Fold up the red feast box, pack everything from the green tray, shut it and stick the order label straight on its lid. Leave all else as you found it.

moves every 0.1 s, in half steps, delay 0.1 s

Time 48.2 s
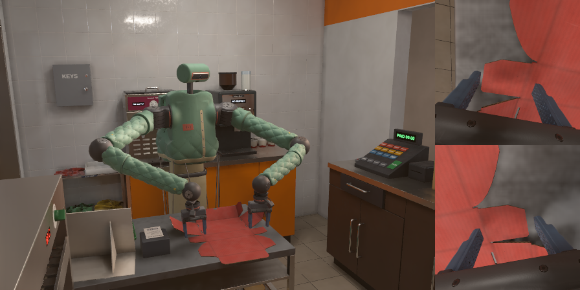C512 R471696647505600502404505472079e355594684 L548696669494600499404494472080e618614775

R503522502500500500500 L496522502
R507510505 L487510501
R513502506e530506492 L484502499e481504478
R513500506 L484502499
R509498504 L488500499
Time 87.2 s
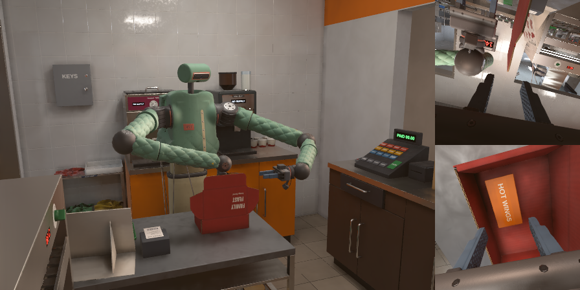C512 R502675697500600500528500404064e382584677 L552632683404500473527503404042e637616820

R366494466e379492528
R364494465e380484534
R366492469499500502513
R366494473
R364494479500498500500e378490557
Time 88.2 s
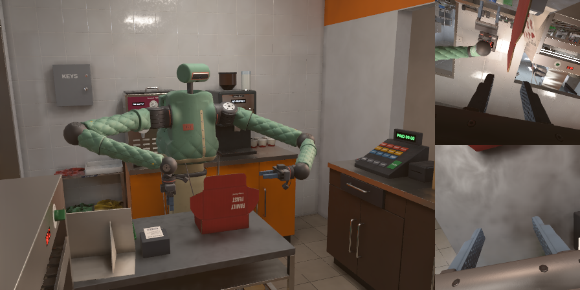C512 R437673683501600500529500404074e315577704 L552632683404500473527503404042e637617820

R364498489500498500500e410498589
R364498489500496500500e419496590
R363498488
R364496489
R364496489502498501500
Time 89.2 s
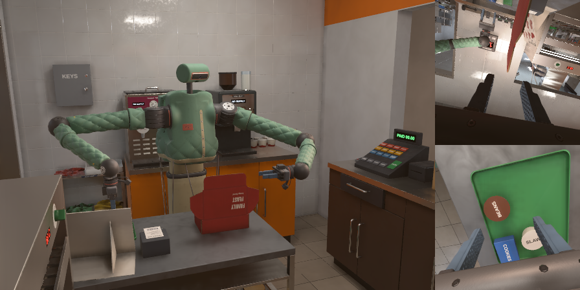C512 R362673676500600500533500406077e273576757 L551632683404500473527503404042e637617820

R375504492500498500500
R408532493499498502500
R446556497
R480546501
R494516501
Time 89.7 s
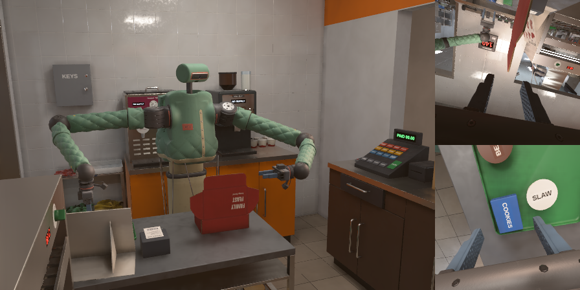C512 R336679674500600500535500406077e269575769 L551632683404500473527503404042e637617820

hold
hold
hold
hold
R503498502
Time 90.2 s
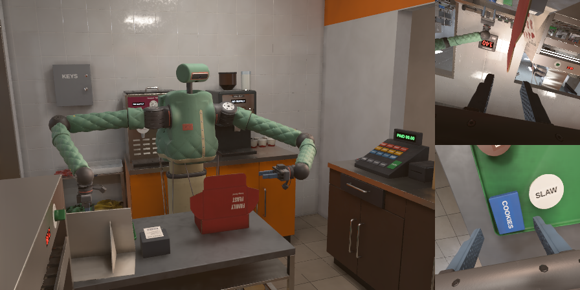C512 R335681674500600500535500406077e268575769 L551632683404500473527503404042e637617820

R506498502
hold
hold
hold
R498532503500500500491
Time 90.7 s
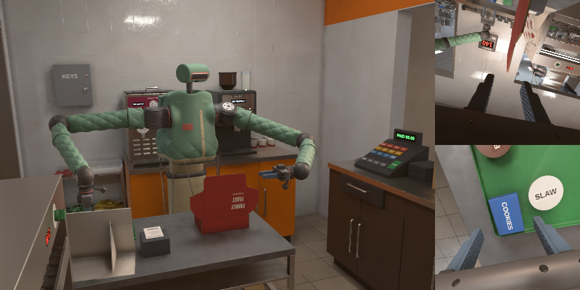C512 R335682673500600500535500406077e269575769 L551632683404500473527503404042e637617820

R496568502
R496574502500498500500
R499554502
R501526503
R502506504500500500484
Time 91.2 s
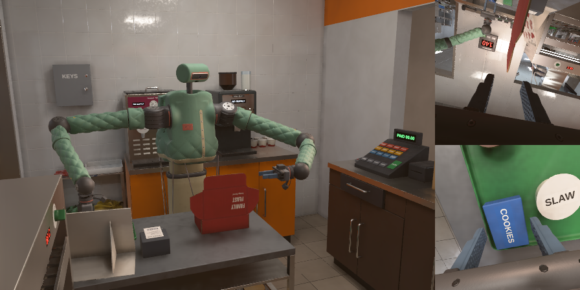C512 R335694673500600501535501406068e271576763 L551632683404500473527503404042e637617820

R501496506
hold
hold
R500490500499500502497
R502450501
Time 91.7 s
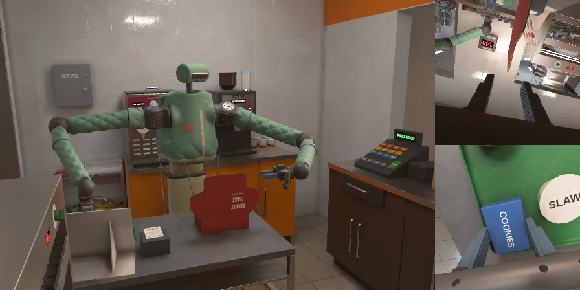C512 R335696674500600501535501406054e271577763 L551632683404500473527503404042e637617820

R503406502
R514390505e491496530
R533404508e499502512
R569436509501502498500
R601464509
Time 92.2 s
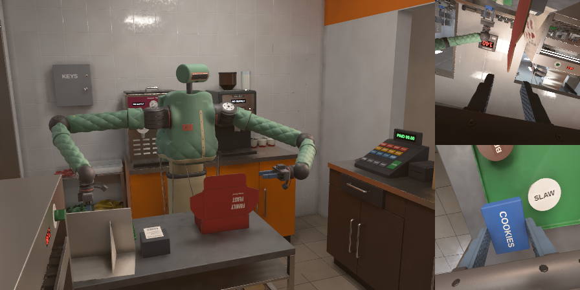C512 R337677674500600500535500406054e268576770 L551632683404500473527503404042e637617820

R621490510500502500500
R632498513500502500500e537500404
R637498516500502500500e545498395
R634496517500502500500e553496391
R637496519500502500500e562498385
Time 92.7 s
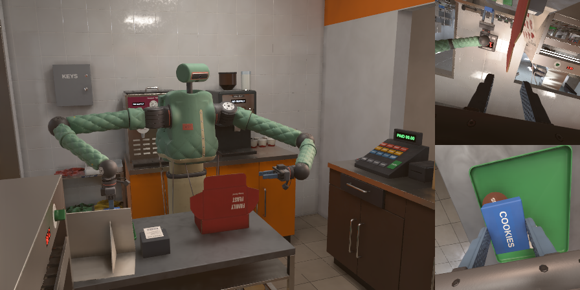C512 R367673676500600500533500406054e275575753 L551632683404500473527503404042e637617820

R636496518500502500500e569500385
R637496516500502500500e579500382
R637498516501502498500
R635498515499502497500
R632498516498504499500
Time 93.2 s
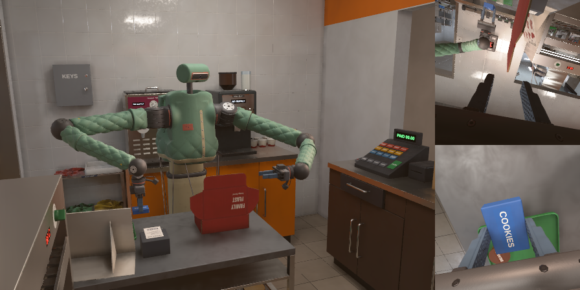C512 R399673680499600500532500405054e292575725 L551632683404500473527503404042e637617820

R632496516e612506393
R635496515500502500500e621502394
R635496515
R634498517501502498500
R634498517e629518421
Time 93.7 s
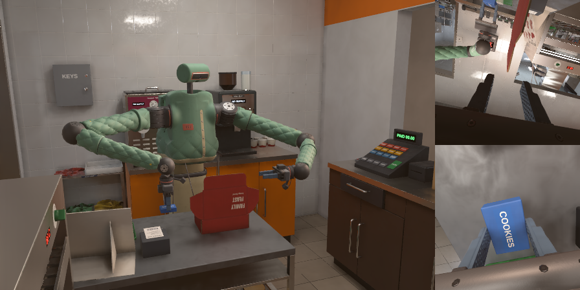C512 R437674684499600500529500404054e319577701 L552632683404500473527503404042e637617820

R631500517500502500500e632516428
R629500521498502499500e636514436
R620502524e627518449
R615502530e622520457
R602502531e610520467
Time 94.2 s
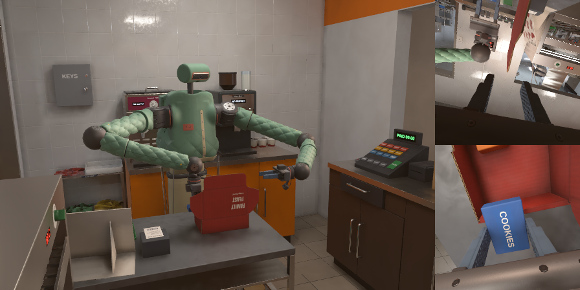C512 R471674688500600500528500404054e351580684 L552633683404500473527503404042e637617820

R565502522
R523500509
hold
hold
hold
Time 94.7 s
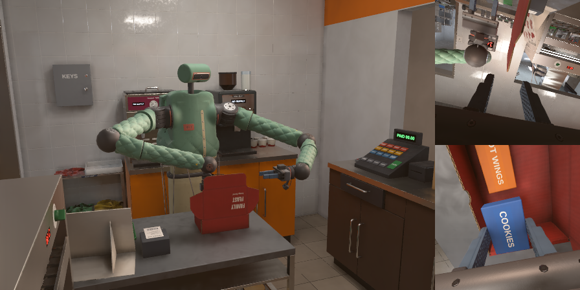C512 R486675693500600500528500404054e365582680 L552632683404500473527503404042e637617820

hold
hold
R496498499
hold
R494498501
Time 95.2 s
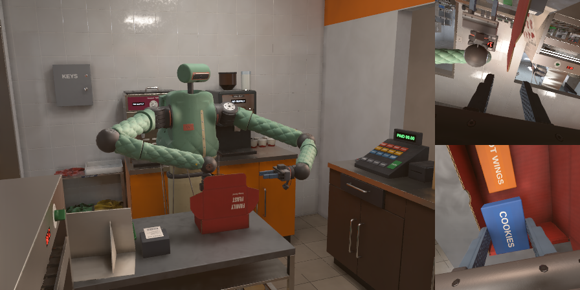C512 R486675692500600500528500404054e365582680 L552632683404500473527503404042e637617820

hold
hold
R499532502
R499570502
R497590501e526554501
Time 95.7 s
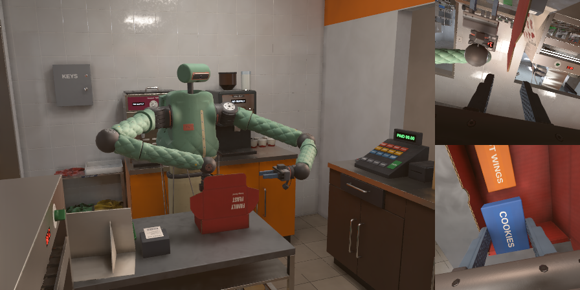C512 R485678692500600500528500404054e365584680 L552632683404500473527503404042e637617820

R497584498500502500500e523548501
R497558498e519534501
R496536502500500500500
R498514503
R498502503500500500509
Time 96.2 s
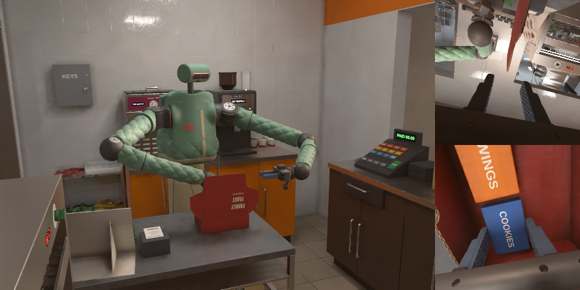C512 R485696692500600500527500404054e368593680 L552633683404500473527503404042e637617820

hold
hold
hold
R499490502
R499448502
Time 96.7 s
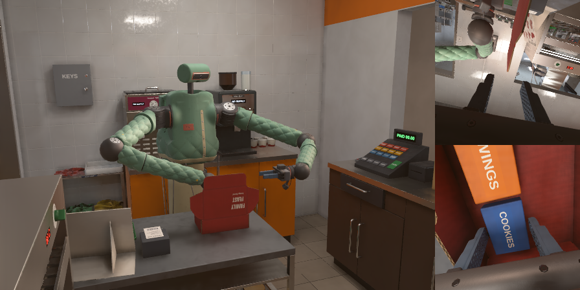C512 R485697692500600500527500404063e369594680 L552632683404500473527503404042e637617820

R494402501
R479388495e471442500
R455404491e449446507
R415440478500502500500e420462521
R381470469500504500518e393478536
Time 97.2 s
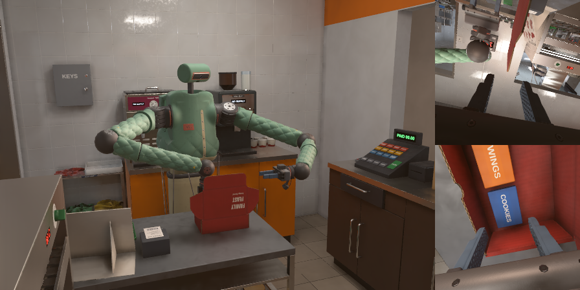C512 R481677691500600500527500404063e361583681 L552632683404500473527503404042e637616820

R361488465500518500500e377490549
R357494468501532498500e373492558
R362496468499544497500
R363496469498550499500
R361496470498554499500
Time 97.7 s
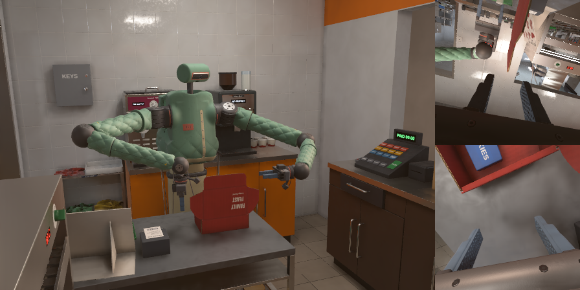C512 R448673682501600500507500400081e328578695 L552632683404500473527503404042e637617820

R361496470498554499500e396498581
R361498470498554499500e409492580
R359498469498556499500e410492586
R362496468498554499500e421494584
R362496468498554499500
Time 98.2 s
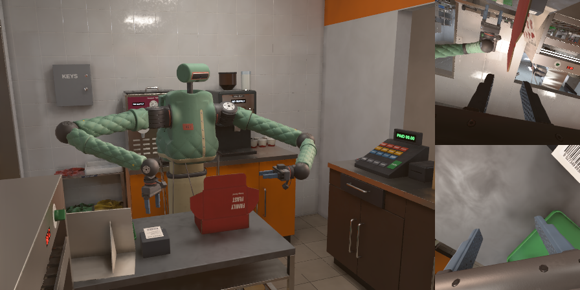C512 R413673674502600498460499408081e299577718 L552632683404500473527503404042e637616820

R362496468498554499500
R364498472498554499500
R364496472498554499500
R362496471498554499500
R363496469498554499500
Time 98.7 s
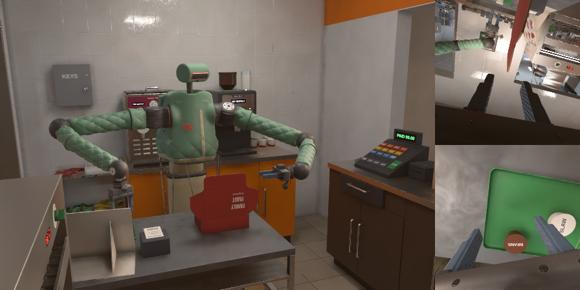C512 R380673666503600496424499434081e281576742 L551632683404500473527503404042e637617820

R373504473498550499500
R407532480498538499500
R446556490498522499500
R476546496
hold
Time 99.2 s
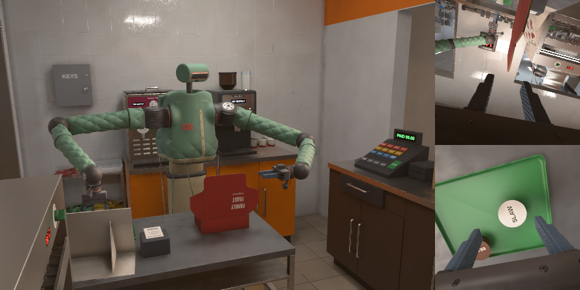C512 R349679659502600494404501471081e274576754 L551632683404500473527503404042e637617820

R501498503499500502500
R502494504
hold
hold
hold
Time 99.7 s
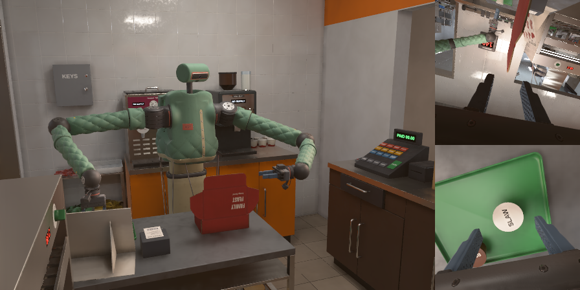C512 R348681659502600493404500473081e274577754 L551632683404500473527503404042e637617820

R503498502
R505496503
hold
hold
hold
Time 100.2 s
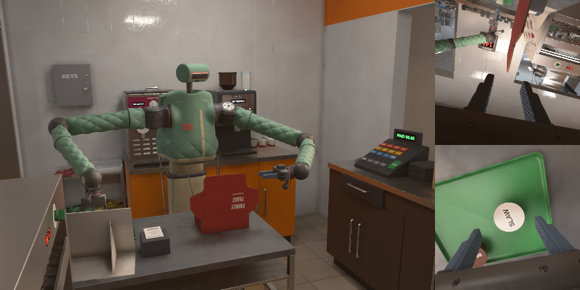C512 R349681659502600493404500472081e275577754 L551632683404500473527503404042e637617820

R499536502500500500491
R496574499
R498580499e522512454
R500554500e519506462
R502524501
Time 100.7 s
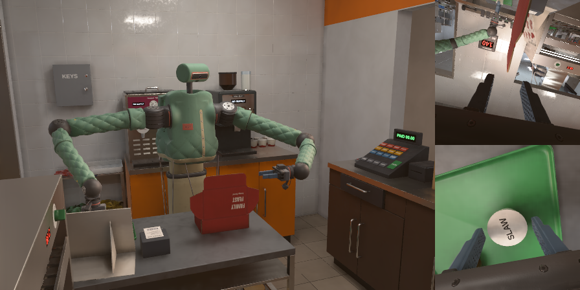C512 R348695658502600494404500472072e277578750 L551632683404500473527503404042e637617820

R502506504500500500483
R501496506
hold
hold
R502488501
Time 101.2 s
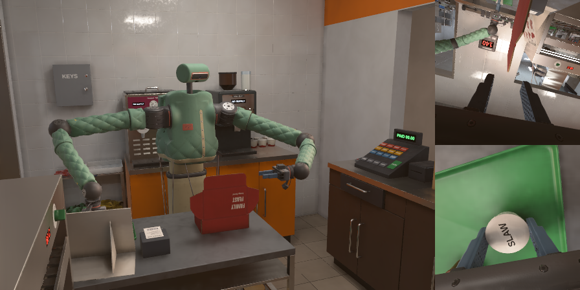C512 R348697659502600494404500472058e278579748 L551632683404500473527503404042e637617820

R502446501
R503402502
R518388505
R539402510
R579438515
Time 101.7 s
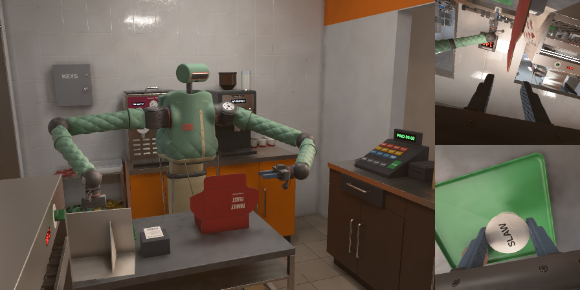C512 R350679659502600494404500472058e275576754 L551632683404500473527503404042e637617820

R610472520
R632492523500500500500e543500416
R638498525
R642496527
R644496531
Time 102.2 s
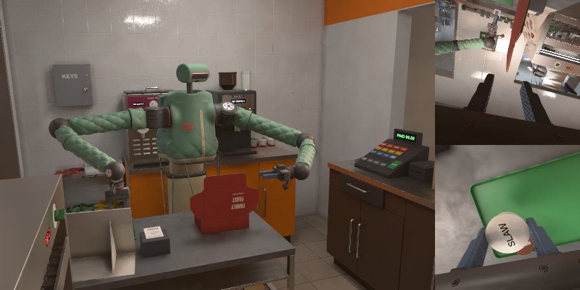C512 R380674664502600494404500473058e282576741 L551633683404500473527503404042e637617820

R642494530
R638496529e582508398
R639498527e593510396
R644498526e604510394
R639500527e608516402
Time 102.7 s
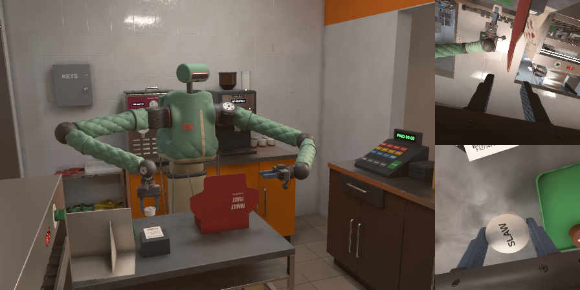C512 R417674671502600493404500473058e300579717 L551632683404500473527503404042e637617820

R640496526e612514407
R637496526e618516413
R637496526e627514417
R637498526e631520425
R633498521e633518434
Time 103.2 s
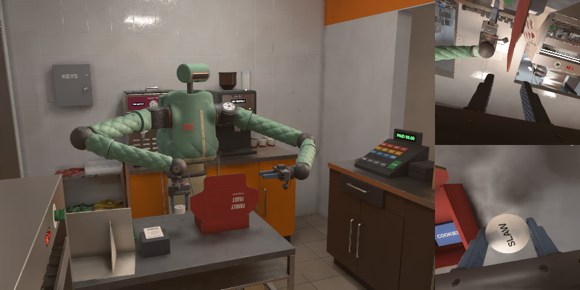C512 R453674677502600494404500473058e328582695 L552632683404500473527503404042e637617820

R632500513e634522442
R630502505e636522450
R623502497e629520460
R614504496e622516467
R570502497
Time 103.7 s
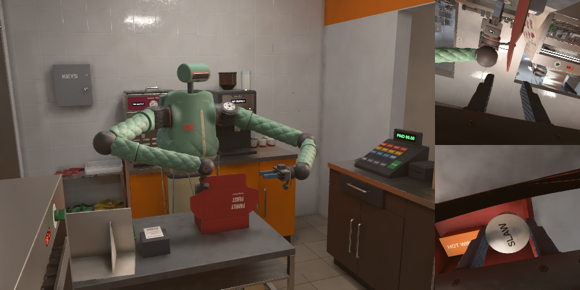C512 R487675679501600494404500473058e361585681 L552633683404500473527503404042e637616820

R526498498
R497496501
hold
hold
hold
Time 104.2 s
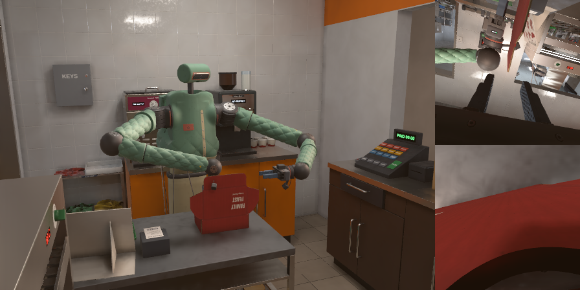C512 R493676678502600494404500473058e370586679 L552632683404500473527503404042e637616820

R497498501
R496498499
hold
hold
hold
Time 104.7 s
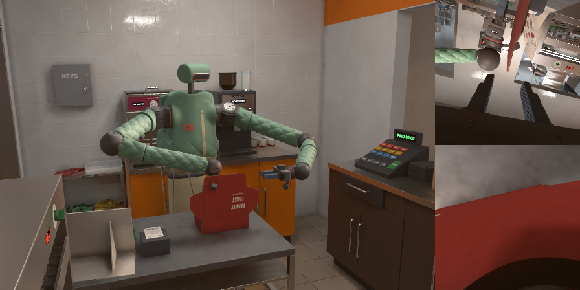C512 R493676678502600494404500473058e370587679 L552632683404500473527503404042e637617820

hold
R496534502
R496570502
R497592505e522554503
R496584502e522546503
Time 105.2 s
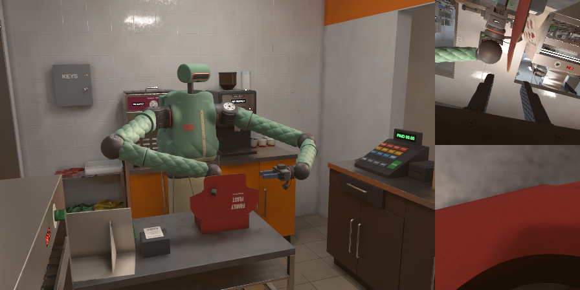C512 R493685678502600494404500473058e370591679 L552632683404500473527503404042e637617820

R496560502
R496534502
R498512503
R498502503498500499509
R499498502
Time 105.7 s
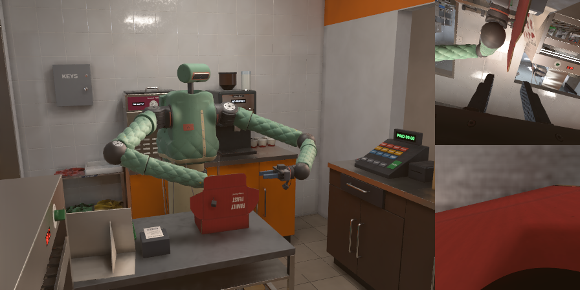C512 R492697678502600494404500473058e372598680 L552632683404500473527503404042e637616820

R499498502500500500500
hold
R497490501
R497448501
R494402501e492456494
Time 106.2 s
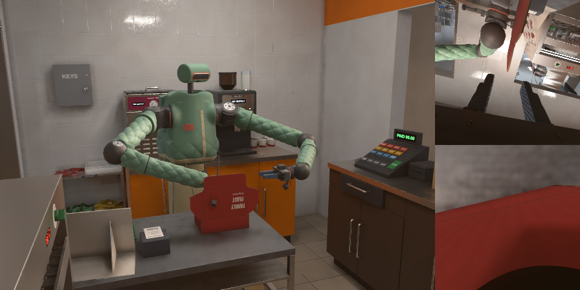C512 R492696678502600493404500473067e372598680 L552633683404500473527503404042e637617820

R479388502e476442496
R453402504e454446503
R412442505e418466517
R376468504e385482533
R355490507e372492545
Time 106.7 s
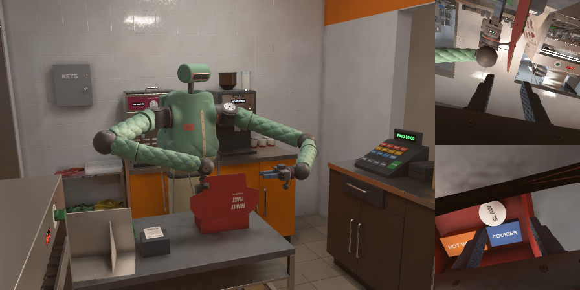C512 R480675679502600493404500473067e360585681 L552632683404500473527503404042e637617820

R352492507500500500515e373492554
R356494508e379490560
R356494508e378490569
R359496508e386490574
R356498508e387490583 L499498502
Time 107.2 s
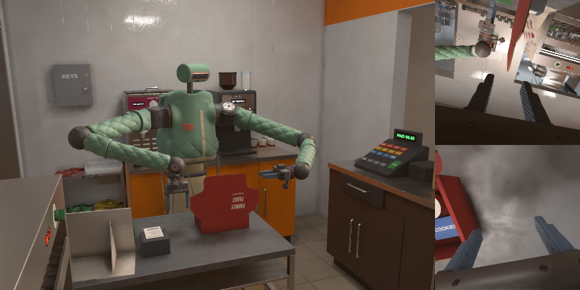C512 R444673680503600493404500472082e325582697 L552632683404500473527503404042e637616820

R357496506e393488589
R360496506e399488594
R355496507e404486601
R359498508
R356496508
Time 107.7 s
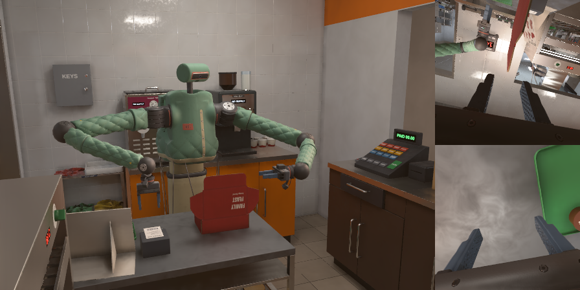C512 R407673681502600493404500472082e295578723 L551632683404500473527503404042e637616820

R359496508
R359496508
R372504507
R403532506
R441558505
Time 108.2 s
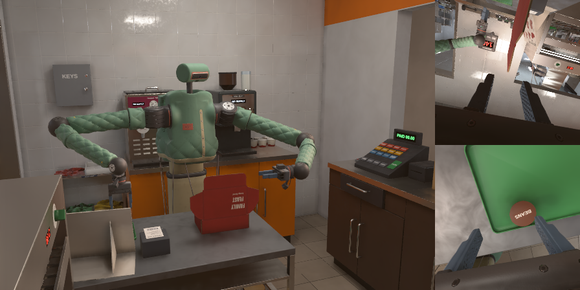C512 R374673683503600493404501472082e274576754 L551632683404500473527503404042e637617820

R479546502
hold
hold
R502494504
hold
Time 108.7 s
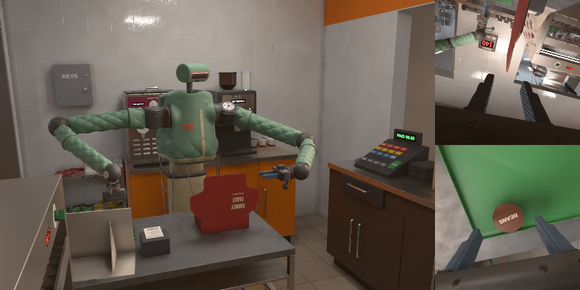C512 R366682683502600493404500473082e273576758 L551632683404500473527503404042e637617820

hold
R502496504
R505494503
hold
hold
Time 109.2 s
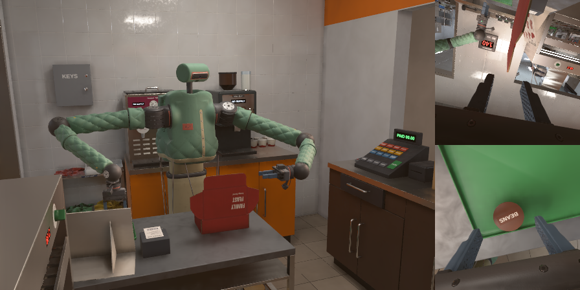C512 R367681683502600493404500473082e273576758 L551632683404500473527503404042e637617820

hold
R499538502500500500491
R498574499
R498580499
R498554499
